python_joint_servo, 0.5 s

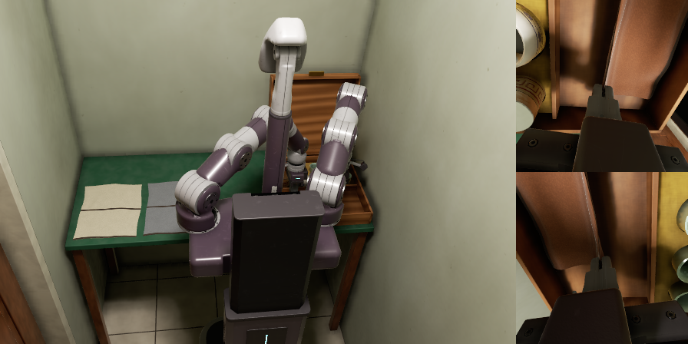R joints 26 45 19 102 -11 23 -106, 359 -354 61, -16 0 -99, 99 0 -16, 2. L joints -48 67 0 75 9 44 -49, 362 -181 61, -15 0 -99, -99 0 15, 2. Torso joints 732. Base. Camera -942 195 1350, 74 -13 -66, -12 -99 6
right.servo_j([0.456, 0.780, 0.339, 1.773, -0.187, 0.395, -1.846])
right.gripper.move(0.002)
left.servo_j([-0.835, 1.170, 0.004, 1.316, 0.164, 0.762, -0.861])
left.gripper.move(0.002)
torso.move(0.732)
base.move(0.000, 0.000, 0.000)

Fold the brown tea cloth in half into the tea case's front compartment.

right.servo_j([0.417, 0.914, 0.298, 1.621, -0.177, 0.498, -1.822])
right.gripper.move(0.000)
left.servo_j([-0.784, 1.310, -0.032, 1.145, 0.187, 0.864, -0.919])
left.gripper.move(0.000)
